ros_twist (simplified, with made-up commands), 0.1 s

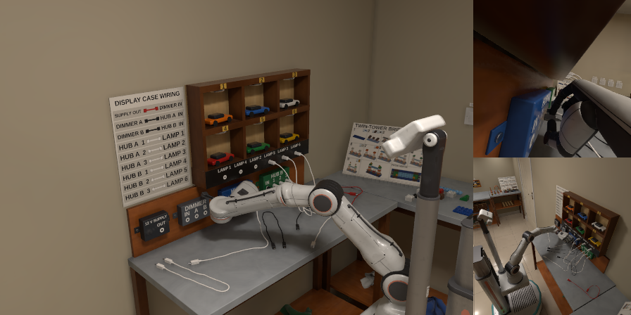R 792 10 83, 48 -57 -67, -7 -79 61, 0, tips 23 51 154, 29 82 157, 10 64 89, -14 62 79, -32 60 72. Base. Camera -475 1135 835, 72 -62 -31, -66 -75 -4

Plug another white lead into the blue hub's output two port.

twist: {linear: {x: -0.004, y: 0.003, z: -0.001}, angular: {x: 0.00, y: 0.00, z: 0.00}}
gripper: {position: 0.003}
thumb: {thumb_x: 0.000, thumb_y: 0.000, thumb_z: 0.000}
index: {index_x: 0.004, index_y: 0.012, index_z: 0.001}
middle: {middle_x: 0.000, middle_y: 0.000, middle_z: 0.000}
ring: {ring_x: 0.000, ring_y: 0.000, ring_z: 0.000}
little: {little_x: 0.000, little_y: 0.000, little_z: 0.000}
cmd_vel: {linear: {x: 0.000, y: 0.000}, angular: {z: 0.00}}
